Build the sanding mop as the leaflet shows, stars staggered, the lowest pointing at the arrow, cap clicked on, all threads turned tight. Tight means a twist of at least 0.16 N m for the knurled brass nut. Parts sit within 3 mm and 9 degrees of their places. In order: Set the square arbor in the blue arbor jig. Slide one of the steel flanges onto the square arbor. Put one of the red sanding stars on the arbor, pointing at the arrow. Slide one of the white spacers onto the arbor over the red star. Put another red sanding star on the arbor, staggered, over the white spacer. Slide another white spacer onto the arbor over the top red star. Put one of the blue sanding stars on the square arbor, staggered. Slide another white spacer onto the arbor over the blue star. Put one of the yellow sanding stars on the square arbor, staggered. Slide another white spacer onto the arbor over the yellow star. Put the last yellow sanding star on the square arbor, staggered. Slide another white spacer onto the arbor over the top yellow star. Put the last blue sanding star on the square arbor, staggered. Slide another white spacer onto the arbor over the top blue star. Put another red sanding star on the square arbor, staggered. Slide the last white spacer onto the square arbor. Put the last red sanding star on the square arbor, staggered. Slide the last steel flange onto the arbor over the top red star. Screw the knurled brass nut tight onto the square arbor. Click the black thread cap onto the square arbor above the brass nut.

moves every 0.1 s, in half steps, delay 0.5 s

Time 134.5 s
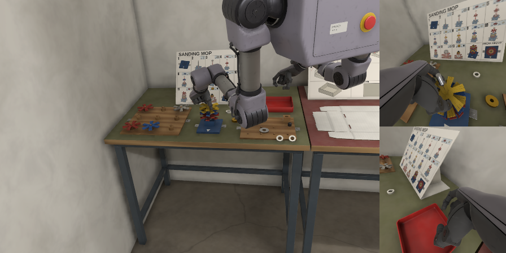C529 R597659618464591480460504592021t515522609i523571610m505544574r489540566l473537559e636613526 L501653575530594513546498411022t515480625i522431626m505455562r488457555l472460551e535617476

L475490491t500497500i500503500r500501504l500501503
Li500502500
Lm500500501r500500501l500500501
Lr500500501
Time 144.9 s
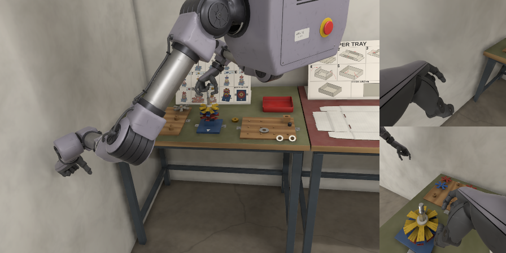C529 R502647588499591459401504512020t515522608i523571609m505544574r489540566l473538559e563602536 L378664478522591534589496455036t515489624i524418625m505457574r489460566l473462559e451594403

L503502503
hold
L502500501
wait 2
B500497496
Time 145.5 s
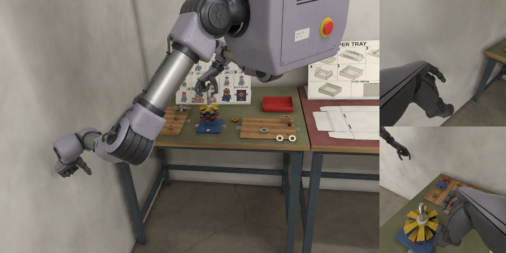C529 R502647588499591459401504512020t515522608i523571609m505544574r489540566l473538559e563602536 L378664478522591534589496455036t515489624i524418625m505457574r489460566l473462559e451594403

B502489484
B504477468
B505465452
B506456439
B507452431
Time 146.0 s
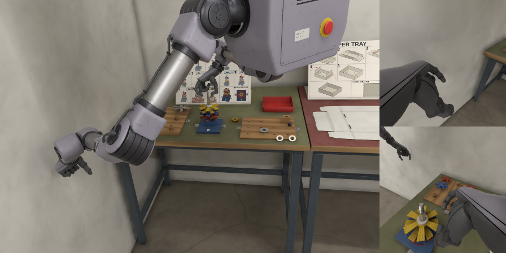C529 R502647588499591459401504512020t515522608i523571609m505544574r489540566l473538559e563602536 L378664479522591534589496455036t515489624i524418625m505457574r489460566l473462559e452594403

B507450428
B507452431
B506455438
B505464449
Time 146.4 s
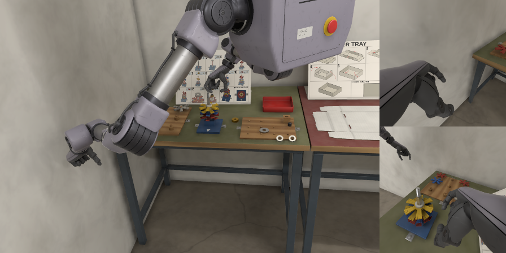C529 R518647597496591460402504520020t515522608i523571609m505544574r489540566l473538559e576602540 L386664498524591533585496448036t515489624i524418625m505457574r489460566l473462559e454594417

B504474463
B502488482
hold
hold
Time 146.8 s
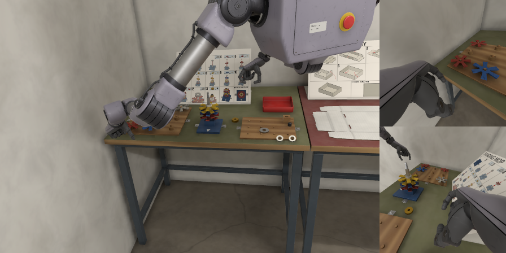C529 R563647614488591461408504539020t515522608i523571609m505544574r489540566l473538559e608602547 L414664544530591527573496432036t515489624i524418625m505457574r489460566l473462559e464594450

hold
R504498502
hold
hold
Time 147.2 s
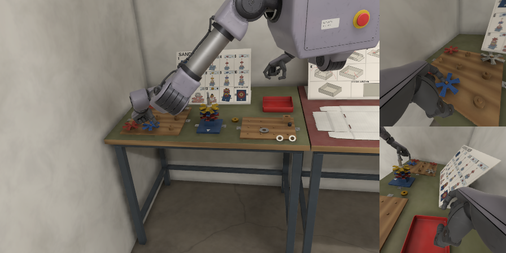C529 R590647620484591463413504549020t515522608i523571609m505544574r489540566l473538559e626602548 L435664566533591523565495425036t515489624i524418625m505457574r489460566l473462559e472594468

L494496514
L489492532
L485486548
L483488552
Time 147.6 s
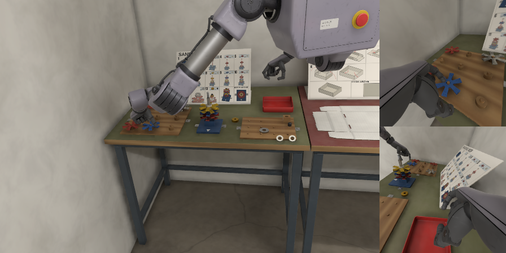C529 R589647619484591463413504549020t515522608i523571609m505544574r489540566l473538559e625602548 L433664565533591524566496425036t515489624i524418625m505457574r489460566l473462559e472594468

L485500540500498500500
L492514524
L498514508
L500506502
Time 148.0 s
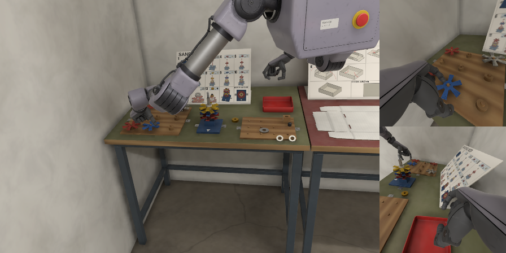C529 R589647619484591463413504549020t515522608i523571609m505544574r489540566l473538559e626602548 L432663568533591524566496425036t515489624i524418625m505457574r489460566l473462559e472595471

hold
hold
hold
hold
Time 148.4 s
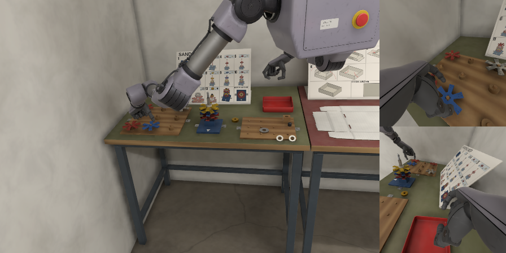C529 R589647620484591463413504549020t515522608i523571609m505544574r489540566l473538559e626602548 L429663577533591524566495425036t515489624i524418625m505457574r489460566l473462559e474597481

L498500498
L496500498
hold
hold
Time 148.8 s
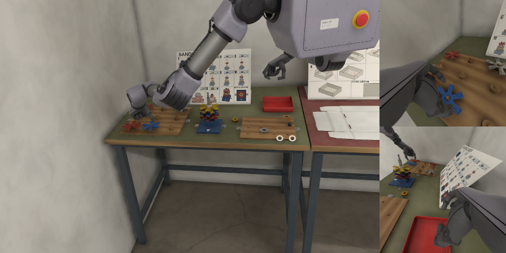C529 R589647619484591463413504549020t515522608i523571609m505544574r489540566l473538559e626602548 L429664577533591524566496425036t515489624i524418625m505457574r489460566l473462559e475598482

hold
L502514500
L504528502
L504540502
L502542502
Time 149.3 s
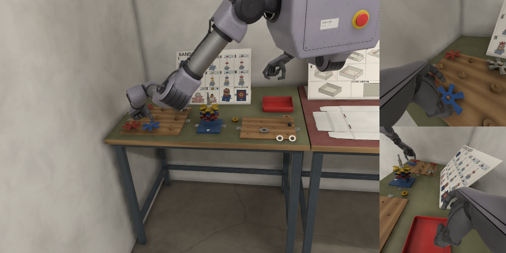C529 R589647619484591463413504549020t515522608i523571609m505544574r489540566l473538559e626602548 L429664577533591524566496425036t515489624i524418625m505457574r489460566l473462559e474598482

L500534500
L500522500500500502500
L500512500
hold
L500500500
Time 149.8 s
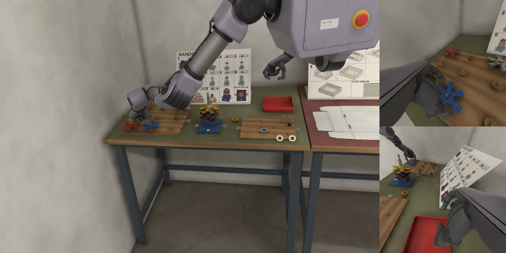C529 R589647619484591463413504549020t515522608i523571609m505544574r489540566l473538559e626602548 L429669577533591524566496425036t515489624i524418625m505457574r489460566l473462559e476599485

hold
Lt500499500i500502500
Lt500496500i500505500
hold
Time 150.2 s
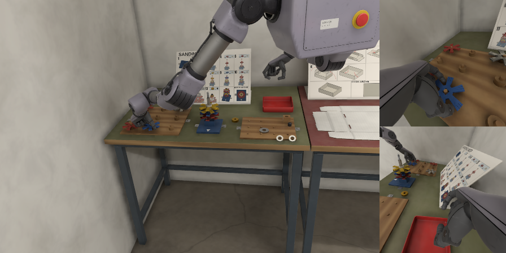C529 R589647619484591463413504549020t515522608i523571609m505544574r489540566l473538559e626602548 L429674577533591524566496425036t515489624i524418625m505457574r489460566l473462559e478600488

Lt500496500i500505500
Lt500497500i500505500
Lt500497500i500505500
Lt500496500i500505500
Lt500496500i500504500
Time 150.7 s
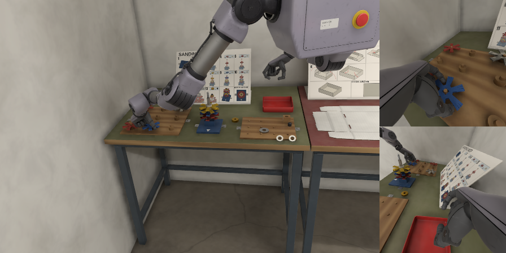C529 R589647619484591463413504549020t515522608i523571609m505544574r489540566l473538559e626602548 L429674577533591524566496425034t515488624i523420625m505457574r489460566l473462559e478600488

Lt500496500i500505500
Lt500496500i500499500
Li500503499
Lt500491499i499509498m500500498r500500498l500500498
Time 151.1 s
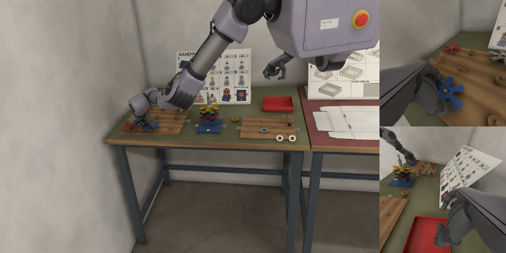C529 R589647619484591463413504549020t515522608i523571609m505544574r489540566l473538559e626602548 L429674577533591524566496425027t515483624i523427625m505457574r489460566l473462559e478600488

Lt501486497i499516496m500500497r500500497
Lt502486497i499515496m500500497l500500497
L500498500t502485497i499515496m500500497r500500497
L502486500m500500497r500500497l500500498
L504468500m500500497l500500498
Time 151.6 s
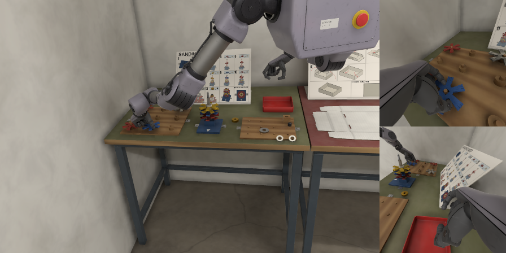C529 R589647619484591463413504549020t515522608i523571609m505544574r489540566l473538559e626602548 L429674577533591524566496425022t515480625i523429625m505457574r489460566l473462559e478600488

L522452498500498500500t503485497i499515496m500500497r500500497l500500498
L544438497500496500500
L572426497500494500500i499515496m500500497r500499497l500499498
L590414498500492500500
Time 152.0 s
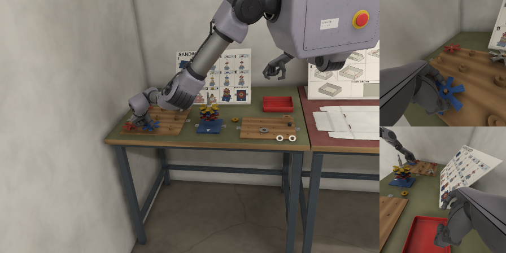C529 R589647619484591463413504549020t515522608i523571609m505544574r489540566l473538559e626602548 L429674577533591524566496425018t514477624i522432625m505457570r489460562l473462556e478600488

L602412498500490498500
L606416496500488498500t503484496i498516495m500499498r500499499l500499498
L610424496500488498500
L614432496500490498500
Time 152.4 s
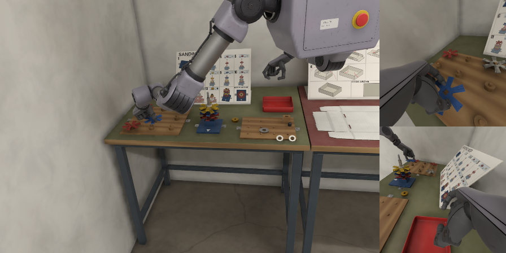C529 R589647619484591463413504549020t515522608i523571609m505544574r489540566l473538559e626602548 L435663577532592524568496426017t514477624i522433625m505457567r489460559l473462554e477600479

L618440498500490498500
L622446498500488498500
L628454497500488498500
L624464497500490500500
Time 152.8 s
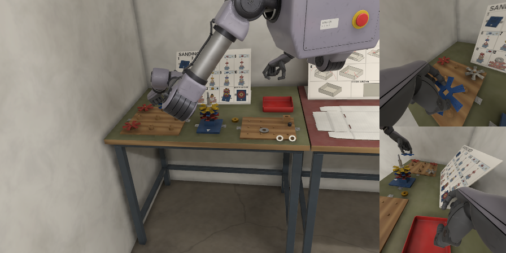C529 R589647619484591463413504549020t515522608i523571609m505544574r489540566l473538559e626602548 L456645576529592527573497432018t514477624i522433625m505456564r488458557l472461552e478600466

L608478496500492500500
L586492498498492498500
L554510499
L532524501
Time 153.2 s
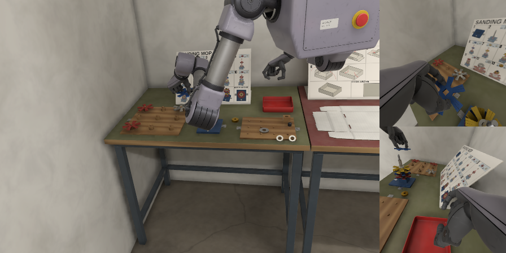C529 R589647619484591463413504549020t515522608i523571609m505544574r489540566l473538559e626602548 L480633575527592530579497439018t514477624i522433625m505456563r488458557l472460551e495610466

L512522500500500500500
hold
Lt504484496m500499499r500499499l500499500
hold
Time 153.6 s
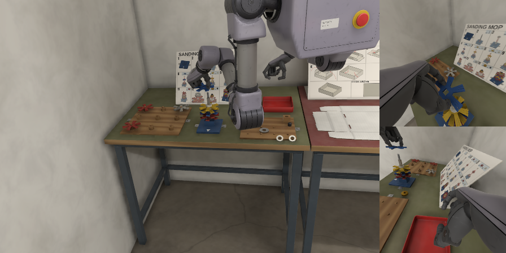C529 R589647619484591463413504549020t515522608i523571609m505544574r489540566l473538559e626602548 L500629574525591532583496444018t514477624i522433625m505456563r488458557l472460551e532619475

L500502500498500502500
L500506502492498506500
L500512506486494510500
L502518506488496508500
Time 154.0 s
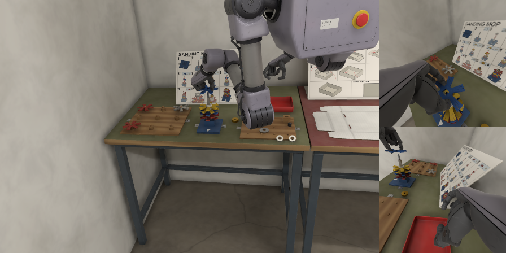C529 R589647619484591463413504549020t515522608i523571609m505544574r489540566l473538559e626602548 L502632574525591532583496445018t514477624i522433625m505456563r488458556l472460551e540619475

L502526502
L500536498498500502500
L498540498
L500532502
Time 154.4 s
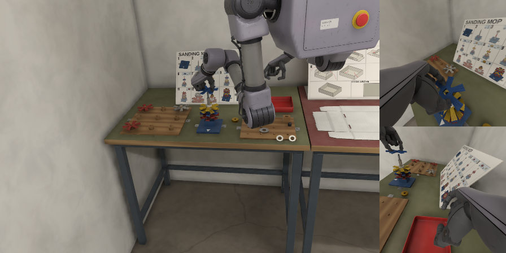C529 R589647619484591463413504549020t515522608i523571609m505544574r489540566l473538559e626602548 L502633574523593529584496446018t515477624i522433625m505455562r488457556l472460551e541619477

L500522502
L500516500
L500514498
hold
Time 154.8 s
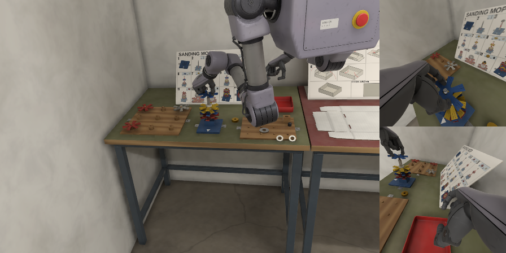C529 R589647619484591463413504549020t515522608i523571609m505544574r489540566l473538559e626602548 L502639574519595525585497447018t515477624i522433625m505455562r488457556l472460551e544619478

hold
hold
L500514500
L500528500
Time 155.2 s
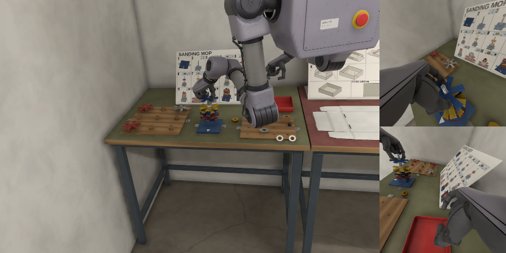C529 R589647619484591463413504549020t515522608i523571609m505544574r489540566l473538559e626602548 L502644575519595525585497447018t515477624i522433625m505455562r488457556l472460551e544619477

L500530500
L500522500
L500512502
L500504500
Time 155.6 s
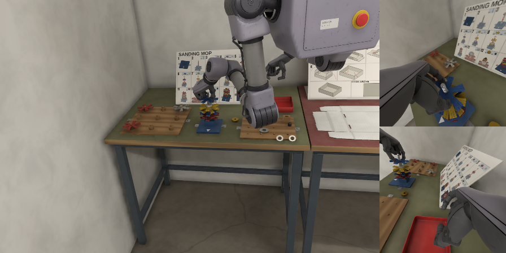C529 R589647619484591463413504549020t515522608i523571609m505544574r489540566l473538559e626602548 L502645575519595525585497447018t515477624i522433625m505455562r488457556l472460551e544619476

hold
hold
R512502484504502500500 Lt501492499i499508498
R523508468508506500500 L500498500t500501500i500501500
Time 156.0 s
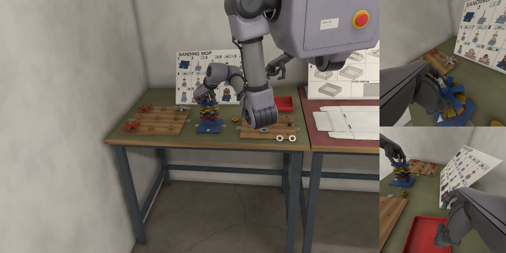C529 R589647619484591463413504549020t515522608i523571609m505544574r489540566l473538559e626602548 L502650575519595525585497447018t515477624i522433625m505455562r488457556l472460551e543619475

R543516439512510498500 Li500499500
R554520421516514498500
R566524407520516498500 L502498500t501500500i500499500
R568524401520516496500 L502498498t500501500i500499500
R568524401520514496500 L498490498t500505500i500495500m500500501
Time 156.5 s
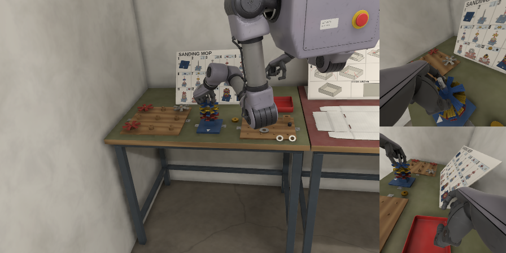C529 R590647618483592465413503550020t515522608i523571609m505544574r489540566l473538559e626603546 L502650575519595525585497447019t515478624i522432625m505455562r488457556l472460551e543619474

R568524401522514496500 L492480494t500510500i501489500m500501505r500502505l500502504
R570526397522514496500 L480474476t500513500i501486500m500501506r500503506l500501504
R570526397522514494500 L465474459i501492500m500500506r500502508l500501504
R568526397522514494500 L461478455t500502500i500498500m500500506l500501504
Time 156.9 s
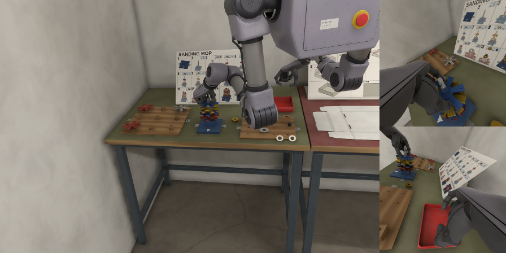C529 R601652602482596478419498559020t515522608i523571609m505544574r489540566l473538559e633615524 L502650575519595525585497447021t515479624i522431626m505455562r488457556l472460551e543619475

R566526399522514494500 L467482463t500498500m500501505r500500504l500501504
R568524403520514494500 L484490480t500497500m500501504l500501503
R570524403520514492500
R566524405520512492500 L500500500
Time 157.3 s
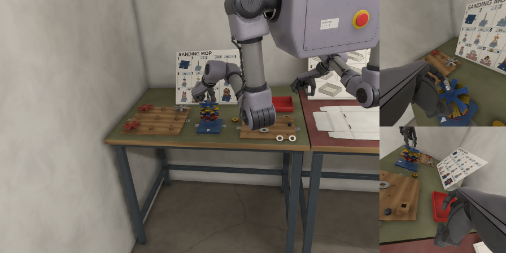C529 R616656583485599495425491566020t515522608i523571609m505544574r489540566l473538559e644619495 L499646572519595525585497447038t515490624i524418626m505456567r489460561l473461554e541619473

R558522413520510492500 Ll500500501
R545518433516508494500
R533514453510506496500
R516506478
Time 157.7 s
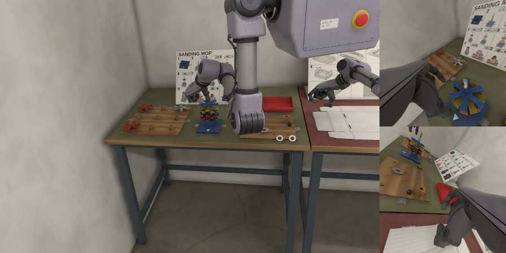C529 R630661562490599511432484571020t515522608i523571609m505544574r489540566l473538559e659611465 L494643565519595525585497447037t515490624i524418626m505457573r489460566l473462559e531618465

hold
hold
hold
hold
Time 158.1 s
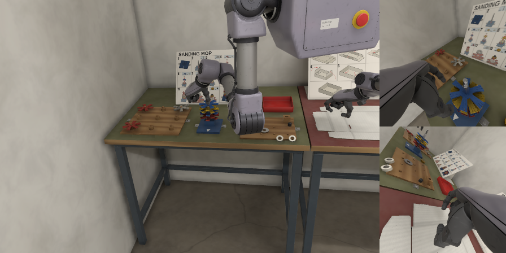C529 R641665547496597524436479574020t515522608i523571609m505544574r489540566l473538559e669595445 L494643565519595525585497447037t515489624i524418626m505457574r489460566l473462560e530618465

hold
B498503503
B494512510
B488525521
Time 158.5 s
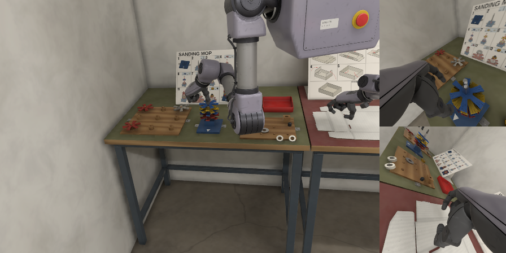C529 R642666545496597525436479574020t515522608i523571609m505544574r489540566l473538559e671592443 L494643565519595525585497447036t515489624i524418626m505457574r489460566l473462560e531618465

R494502496 B481538532
B475548541
B472554546
B471556548
R502500500 B470555548
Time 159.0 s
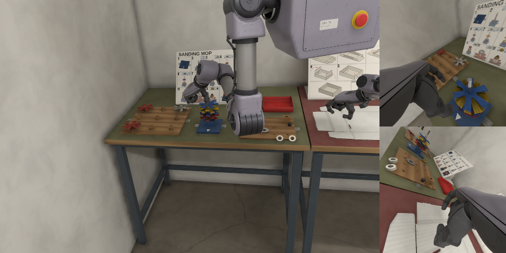C529 R639665544496597525435479573020t515522608i523571609m505544574r489540566l473538559e670592443 L490643562519595526586497448036t515489624i524418626m505457574r489460566l473462560e529618463

B473549543
B478543537
B484532528
B490519517
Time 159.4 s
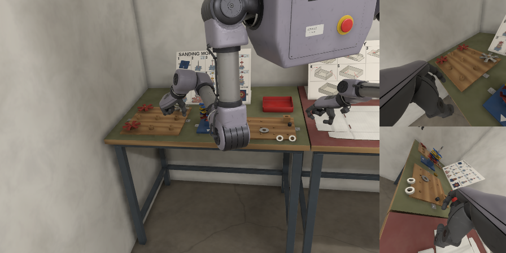C529 R613665536493597524427479565020t515522608i523571609m505544574r489540566l473538559e657592439 L463643536516595528591497459036t515489624i524418626m505457574r489460566l473462560e515618444

hold
hold
hold
hold
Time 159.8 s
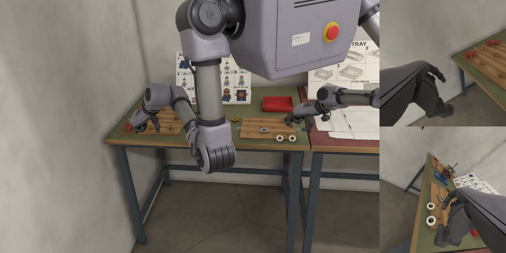C529 R589666524490597523420479556020t515522608i523571609m505544574r489540566l473538559e643592433 L440643506512595529595497470036t515489624i524418626m505457574r489460566l473462560e502618420

hold
hold
hold
R502516501
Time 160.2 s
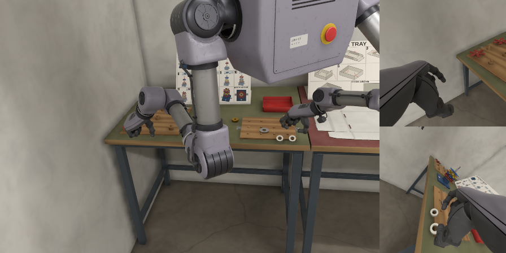C529 R586666522490597523419479554020t515522608i523571609m505544574r489540566l473538559e640592431 L437643502512595530596497472036t515489624i524418626m505457574r489460566l473462560e499618414

R505532503
R508544510
R508548518
R507546522
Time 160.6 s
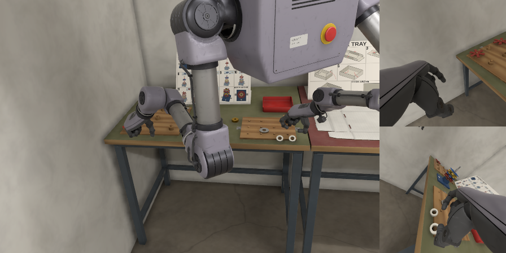C529 R585666522490597523419479554020t515522608i523571609m505544574r489540566l473538559e641592432 L437643502512595529596497472036t515489624i524418626m505457574r489460566l473462560e500618415

R505538522
R504528517
R503518513
R502510507
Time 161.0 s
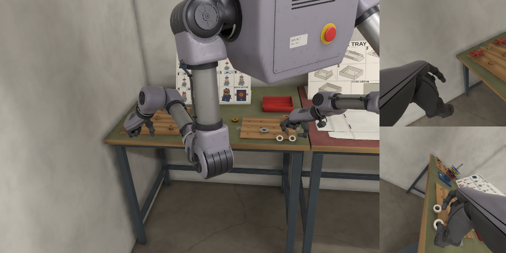C529 R586672523490597523419479554020t515522608i523571609m505544574r489540566l473538559e640594434 L437643501512595529596497472036t515489624i524418626m505457574r489460566l473462560e499618415

hold
hold
hold
Rt501503500i500497500
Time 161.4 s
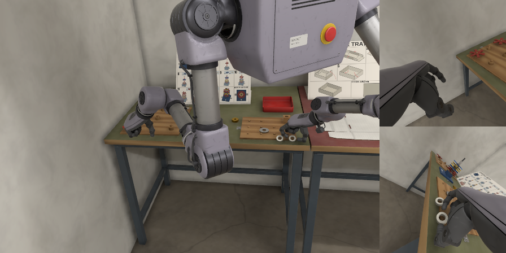C529 R587680528490597523419479554020t515522608i523571609m505544574r489540566l473538559e639598439 L437643501512595529596497472036t515489624i524418626m505457574r489460566l473462560e500618415

Rt500504500i499495500
Rt500504500
Ri500495500
Rt500502500i499495500
hold
Rt500500499i500498499
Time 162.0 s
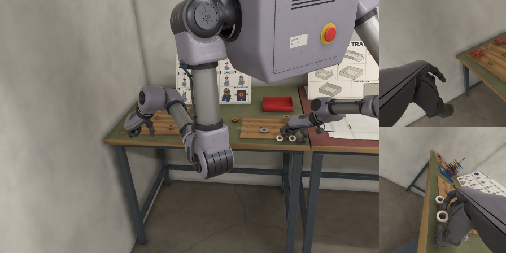C529 R588680528490597523419479554018t515523608i523569609m505544574r489540566l473538559e639599440 L437643501512595529596497472036t515489624i524418626m505457574r489460566l473462560e499618415

Rt501505498i500494497m500500498r500500498l500500498
Rt501511496i499490494m500500497r500500497
Rt501512496i499490495m500500497l500500497
R499492496t502514495i499488494m500500497r500500497
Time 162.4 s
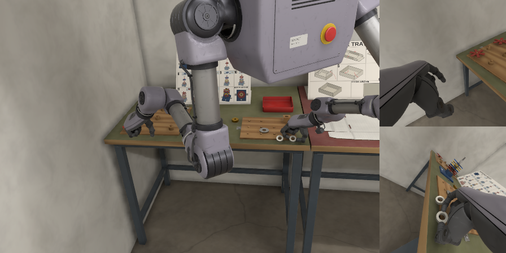C529 R588680528490597523419479554013t515526608i522564610m505544574r489540566l473538559e639599440 L437643501512595529596497472036t515489624i524418626m505457574r489460566l473462560e499618415

R497480489m500500497r500500497l500500498
R487468493498498501500i499487494m500500497l500500498
R475458508494498500500m500500497r500500497l500500498
R458446535489496501500
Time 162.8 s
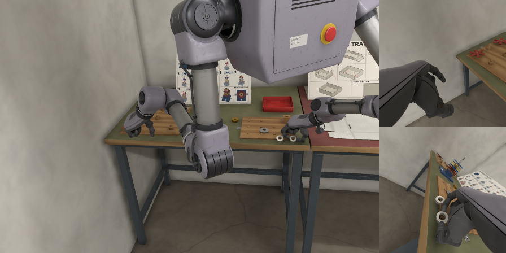C529 R588680528490597523419479554011t515527608i522563609m505544572r489540564l473538558e639599440 L437643501512595529596497472036t515489624i524418626m505457574r489460566l473462560e499618415

R439434559487496503500m500500497r500501497l500501498
R428428572483494502500
R420426576481494501500m500500497r500501498l500501498
R414426577481494503500
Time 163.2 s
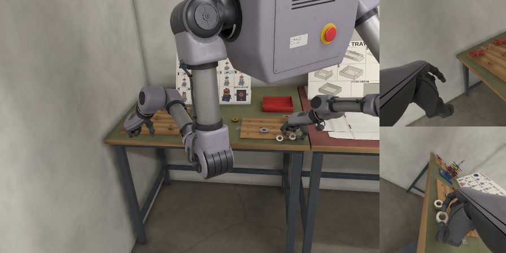C529 R586676527489597522418479554011t515527608i522563609m505544568r489540560l473538555e640597438 L437643501512595529596497472036t515489624i524418626m505457574r489460566l473462560e499618415

R411430574481494503500
R408436569479492503500m500501499r500502499l500501499
R402440568477492500500
R396442566477490500500
